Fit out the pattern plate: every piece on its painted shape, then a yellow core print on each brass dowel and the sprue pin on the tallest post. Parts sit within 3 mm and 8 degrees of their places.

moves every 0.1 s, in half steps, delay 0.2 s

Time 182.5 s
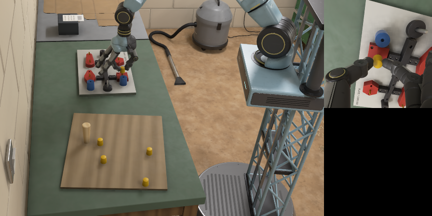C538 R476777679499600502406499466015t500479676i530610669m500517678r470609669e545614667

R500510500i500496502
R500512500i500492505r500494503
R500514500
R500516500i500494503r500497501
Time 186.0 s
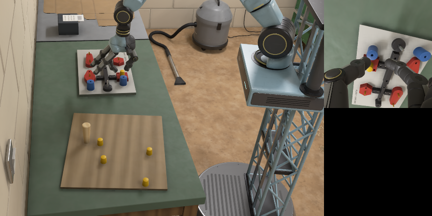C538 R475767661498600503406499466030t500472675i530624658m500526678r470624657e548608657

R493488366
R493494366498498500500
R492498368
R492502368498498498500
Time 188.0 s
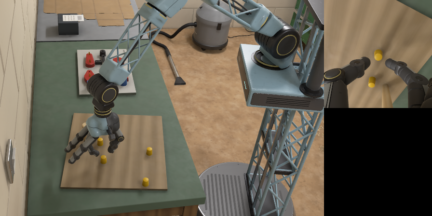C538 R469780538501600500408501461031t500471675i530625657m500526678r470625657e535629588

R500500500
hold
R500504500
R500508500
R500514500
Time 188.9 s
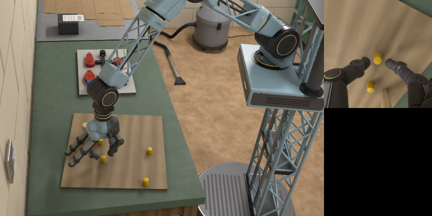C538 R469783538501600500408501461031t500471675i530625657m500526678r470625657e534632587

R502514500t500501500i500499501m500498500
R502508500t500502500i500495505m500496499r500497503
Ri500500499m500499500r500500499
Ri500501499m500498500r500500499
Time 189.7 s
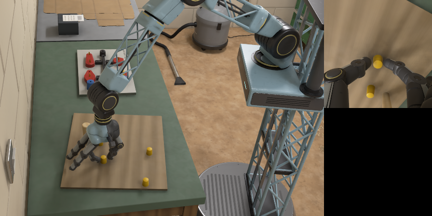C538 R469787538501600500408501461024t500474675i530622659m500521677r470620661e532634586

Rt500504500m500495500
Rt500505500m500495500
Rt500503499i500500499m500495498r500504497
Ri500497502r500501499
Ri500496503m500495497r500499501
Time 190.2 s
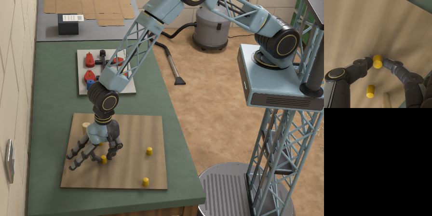C538 R469787538501600500408501461018t500478676i530624658m500519679r470620661e532634586

Ri500498501m500495498r500496503
Ri500501499r500495504
hold
Rt500503499i500504497r500496503
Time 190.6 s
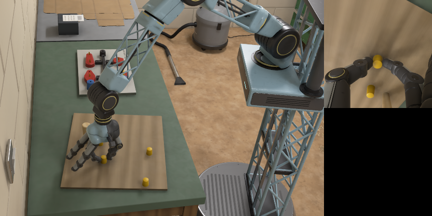C538 R469787538501600500408501461018t500478676i530614666m500518678r470620661e532634586

R500492500
R498478502
R497456514i500502498r500498501
R494432534500498500500
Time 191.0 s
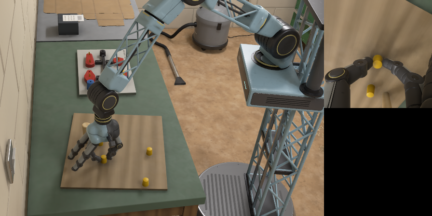C538 R469786538501600500408501461018t500478676i530615665m500518678r470614665e533634586

R487420563r500498501
R478426591500498500500m500496499r500498501
R473442611
R472456620500498500500
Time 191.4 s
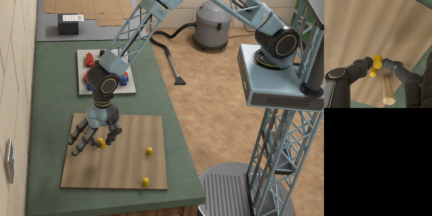C538 R467772547500600500408500460018t500478676i530612668m500519678r470612667e536625592

R472468624500496498500
R472476626
R472486628500498500500
R472490628500496500500
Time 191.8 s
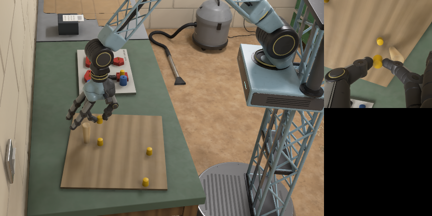C538 R461764572500600500409500458018t500478676i530611668m500519678r470611668e538617608

R470494630502496500500e492500576
R468500630
R470504630502498500500
R472506628
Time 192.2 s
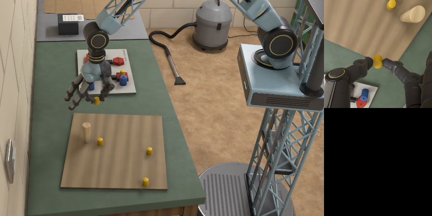C538 R455762599500600500410500456018t500478676i530611668m500519678r470611668e537615624

R472508628500496500500
R470512628500496500500
R472516628
R472518626502498500500
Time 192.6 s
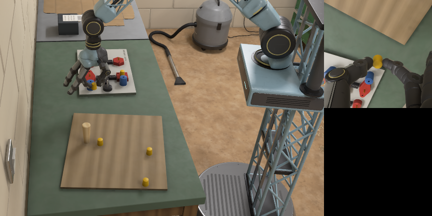C538 R449763626500600500411500454018t500478676i530611668m500519678r470611668e535618639

R472520626502496500500
R470524626
R474526615500498502500
R479528599500498502500
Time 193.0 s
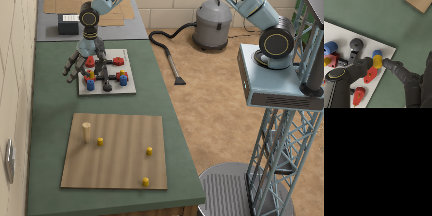C538 R443767652501600501412501452018t500478676i530611668m500519678r470611667e533624652

R486526573
R490524543
R495516520
hold
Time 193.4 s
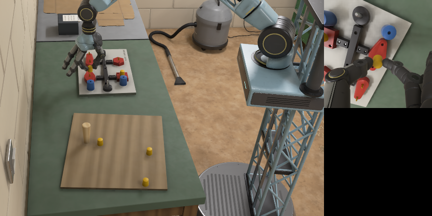C538 R439773671501600500413501451018t500478676i530611668m500519678r470611668e530632664

R500502500
R500500498500498500500
hold
hold
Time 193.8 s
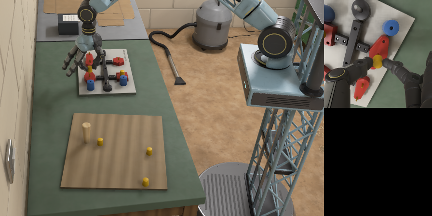C538 R439775672500600500413500451018t500478676i530611668m500519678r470611667e529634665

R500506500502500502500t500507497m500489496
R500514498504500504500t500514495i500504497m500479492r500498502
R500514496504500502500t500519492i500502499m500472486r500493504
R500510498i500499500m500472487r500492505
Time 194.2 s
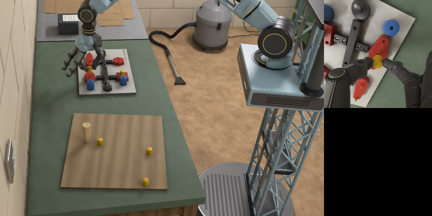C538 R438775672499600501413500450016t500479676i530611668m500518678r470611668e529634665

R500508502i500498501r500492505
R500508502i500496503m500472487r500492504
R500510500i500492505
R500512500i500494504r500496502
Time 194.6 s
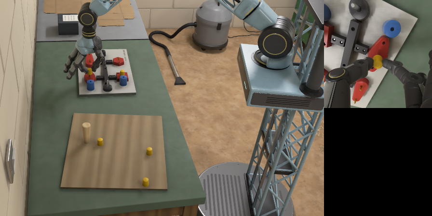C538 R438778672499600503413500450015t500480675i530610668m500517678r470602673e528635664

R500514500i500498501r500497501
R500516500t500518493i500499501
R500518500
R500520500i500499500
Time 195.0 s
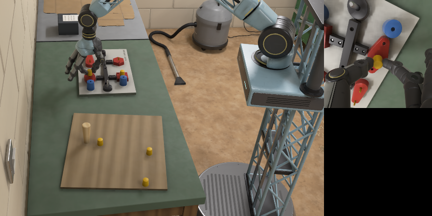C538 R438780672499600503413500450014t500480675i530605672m500518678r470596676e528636664

R500518500i500503498
R500516500
hold
hold
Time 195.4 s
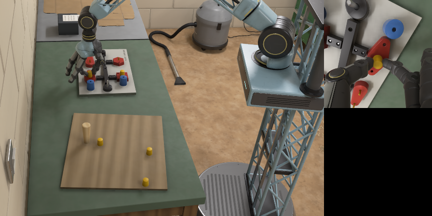C538 R438782672499600503413500450014t500480675i530603674m500518678r470595676e527638664

R500508498
R500502498
R500500498
hold
R500500500
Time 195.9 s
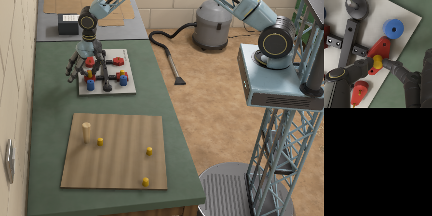C538 R438782672499600503413500450015t500480675i530605672m500517678r470595676e527637664

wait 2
Rt500509497i500501499m500485495
Rt500501500i500501500m500499500
Rt500499500i500501500m500501500
hold
Rt500499499m500500499
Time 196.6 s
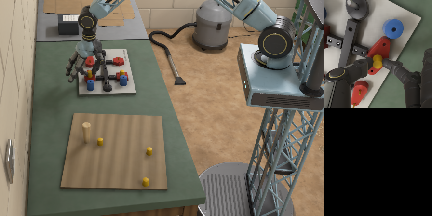C538 R438781672499600502413500450017t500478676i530605673m500519678r470595676e527637664

Rm500501500
Rt500496500m500503500
Rt500496500m500504500
Rt500497500m500502500
Rt500499500i500508494m500502500r500514493
R500492498i500510493r500517491
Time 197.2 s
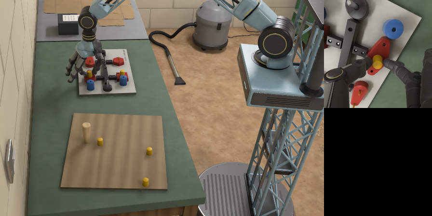C538 R438782672499600503413500450024t500475675i530605673m500522678r470595676e527637664

R500480498i500516488r500520488
R505464482500498500500i500515489r500516489
R512454455500494500500i500509493r500512491
R518448421500492500500t500498501i500505495m500503500r500507494
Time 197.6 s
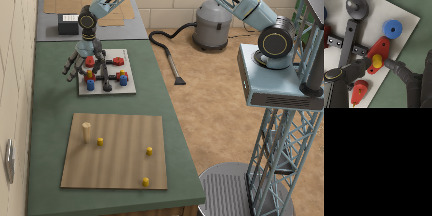C538 R438780672499600503413500450027t500474675i530612668m500524678r470611667e528636663

R525452395500490500500i500505496r500504496
R526458381500488498500
R528464376500486498500
R528470374498486498500t500499500i500504496
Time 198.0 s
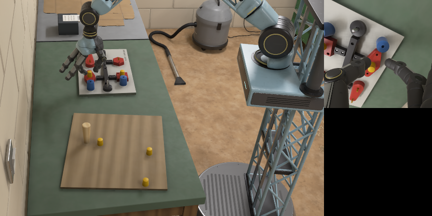C538 R442770657498600502416500446030t500473676i530620661m500526678r470623658e532627656

R530474372498486498500e514472451
R530476372498488498500i500503497
R528480374498488498500i500503497
R528484372498486498500
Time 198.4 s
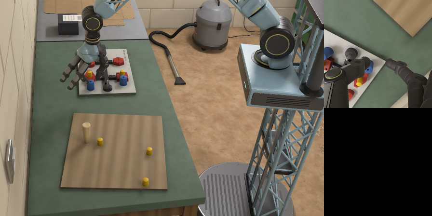C538 R448763631499600502422500438032t500472676i530622660m500527678r470624657e535619644

R528488372500486498500
R530490372500486498500
R530496370498486498500i500503497
R530504370498486500500
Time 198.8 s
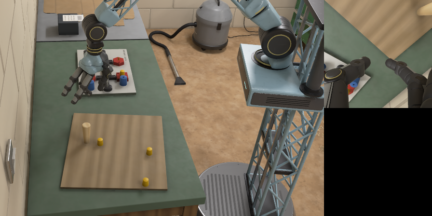C538 R453760605499600501428500430032t500471676i530621660m500527678r470624657e537615632

R528514372498486500500
R526528383498488498500i500503497
R523546401498490498500
R517564431500494500500i500503497
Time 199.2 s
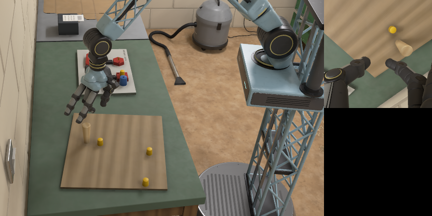C538 R460760577500600501436500423032t500471676i530620661m500527678r470624657e537616619

R508576466i500503497
R502572490498498500500i500503497
R500552502i500503497
R500526502
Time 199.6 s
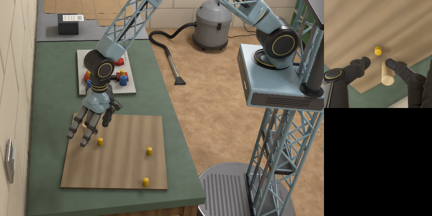C538 R463773562501600501439501420032t500471676i530618663m500527678r470624657e532624608

R502510500
hold
Ri500506495
hold
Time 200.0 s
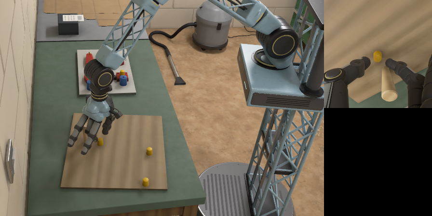C538 R463780562501600500440500420032t500471676i530616665m500527678r470624657e529628608

hold
R500504500i500505496
R500508500i500505496
R500516500i500505496
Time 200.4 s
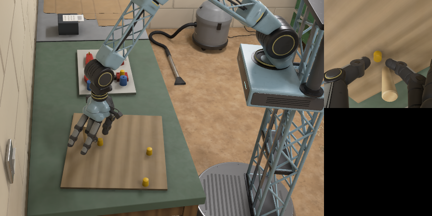C538 R463780562501600500440500420032t500471676i530618663m500527678r470624657e529628608

R500520500i500504496
R500522500
R500520500t500502500m500498500
R500516502t500502499i500501499m500497499
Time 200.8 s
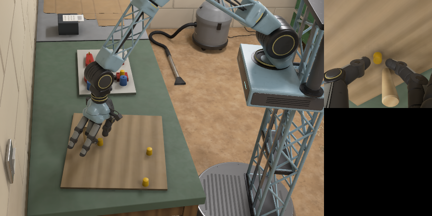C538 R463783562501600500440500420032t500471676i530623659m500527678r470624657e528630607

R500510502t500504499i500496504m500495499r500496504
Rt500502500i500501500m500498500r500501500
Rt500503499i500498501m500497499r500499501
R500500500t500500501i500501498m500500501r500501499
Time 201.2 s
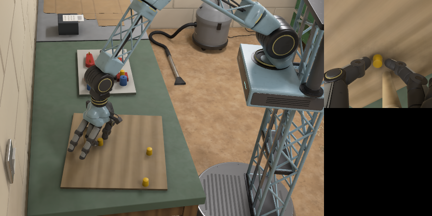C538 R463787562501600500440500420027t500473676i530624658m500524678r470624657e527632607

Rt500503500m500497500
Rt500504501m500497501
Rt500505500m500495500
Rt500505500m500495500
